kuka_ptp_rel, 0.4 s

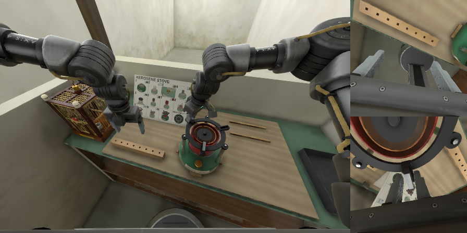R joints 112 17 -105 106 -67 9 137, 525 -77 246, 15 14 -98, -69 73 0, 23. L joints 123 27 -115 124 -67 19 -1, 440 189 260, 0 0 -100, -8 -100 0, 97. Torso joints 754. Base. Head 0 45. Camera 131 0 652, 70 0 -71, 0 -100 0

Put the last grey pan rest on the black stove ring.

R: PTP_REL {A1 2.06, A2 -0.10, A3 -0.43, A4 -0.10, A5 0.41, A6 1.95, A7 0.26}
L: PTP_REL {A1 0.19, A2 0.05, A3 0.07, A4 0.02, A5 -0.05, A6 0.21, A7 -0.01}
SET_torso({t1 -1.4})
